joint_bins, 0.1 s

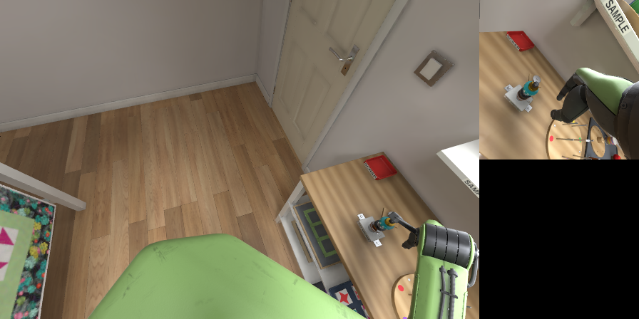R joints -3 29 118 -90 36, 436 -353 182, -9 -15 -98, 86 -51 0, 14, tips 15 26 124, 15 66 126, 6 43 74, -10 40 66. Torso joints 870. Base. Camera 112 33 789, 44 26 -86, 51 -86 0

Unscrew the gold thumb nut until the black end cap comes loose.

127 129 129 128 129 36 128 128 128 128 128 128 128 128 128 128 128 128 128 139 128 132
